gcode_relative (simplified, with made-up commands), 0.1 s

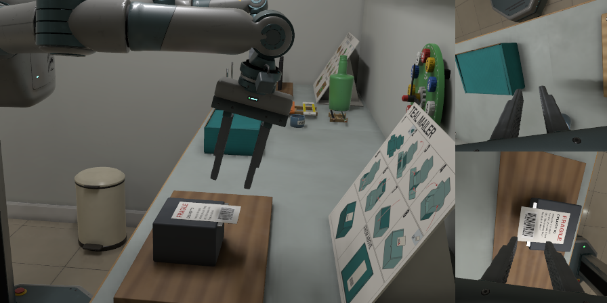R 645 -570 996, -22 4 -98, -97 9 22, 50. L 708 414 1022, -5 -46 -88, 10 88 -47, 30. Base. Camera 641 -1500 1332, 0 95 -30, 100 1 3

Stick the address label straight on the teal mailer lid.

T1 G91 G1 X0.1 Y-3.5 Z-8.8
